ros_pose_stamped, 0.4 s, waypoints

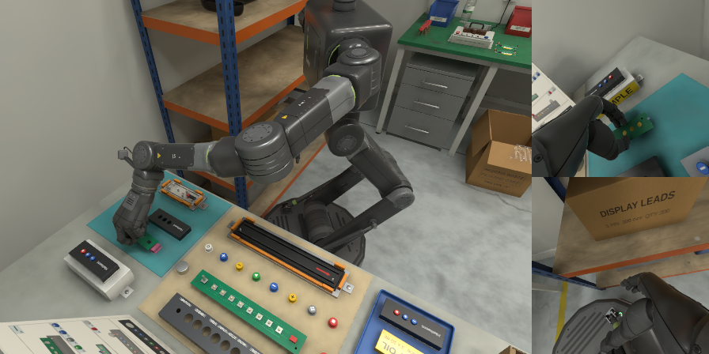R 72 -257 508, 36 66 -66, 42 -75 -51, 96, tips 15 -12 123, 21 106 124, 4 106 125, -13 107 122, -28 104 102. L 599 370 834, -1 0 -100, -64 -77 1, 19, tips 15 -29 123, 23 -62 125, 7 -65 125, -10 -40 61, -21 -40 56. Base. Camera 315 911 1502, -7 -73 -68, -99 11 -1
right_pose: {position: {x: 0.0717, y: -0.2574, z: 0.5076}, orientation: {x: -0.900, y: -0.145, z: -0.252, w: 0.325}}
right_gripper: {position: 0.0960}
right_thumb: {thumb_x: 0.0150, thumb_y: -0.0121, thumb_z: 0.1231}
right_index: {index_x: 0.0211, index_y: 0.1057, index_z: 0.1242}
right_middle: {middle_x: 0.0040, middle_y: 0.1063, middle_z: 0.1253}
right_ring: {ring_x: -0.0125, ring_y: 0.1067, ring_z: 0.1216}
right_little: {little_x: -0.0281, little_y: 0.1044, little_z: 0.1022}
left_pose: {position: {x: 0.5985, y: 0.3703, z: 0.8336}, orientation: {x: 0.940, y: -0.340, z: -0.003, w: 0.002}}
left_gripper: {position: 0.0192}
left_thumb: {thumb_x: 0.0151, thumb_y: -0.0290, thumb_z: 0.1232}
left_index: {index_x: 0.0232, index_y: -0.0617, index_z: 0.1247}
left_middle: {middle_x: 0.0066, middle_y: -0.0648, middle_z: 0.1245}
left_ring: {ring_x: -0.0095, ring_y: -0.0401, ring_z: 0.0612}
left_little: {little_x: -0.0211, little_y: -0.0397, little_z: 0.0556}
base: {forward: 0.0000, left: 0.0000, turn_left: 0.000}

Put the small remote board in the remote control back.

right_pose: {position: {x: 0.0717, y: -0.2574, z: 0.5077}, orientation: {x: -0.900, y: -0.145, z: -0.252, w: 0.325}}
right_thumb: {thumb_x: 0.0149, thumb_y: -0.0120, thumb_z: 0.1231}
left_pose: {position: {x: 0.5619, y: 0.3126, z: 0.8593}, orientation: {x: 0.940, y: -0.340, z: -0.002, w: 0.001}}
left_gripper: {position: 0.0045}
left_thumb: {thumb_x: 0.0160, thumb_y: -0.0324, thumb_z: 0.1223}
left_index: {index_x: 0.0229, index_y: -0.0597, index_z: 0.1242}
left_middle: {middle_x: 0.0065, middle_y: -0.0638, middle_z: 0.1242}
left_ring: {ring_x: -0.0100, ring_y: -0.0406, ring_z: 0.0584}
left_little: {little_x: -0.0212, little_y: -0.0408, little_z: 0.0526}
base: {forward: -0.0001, left: -0.0001, turn_left: 0.000}
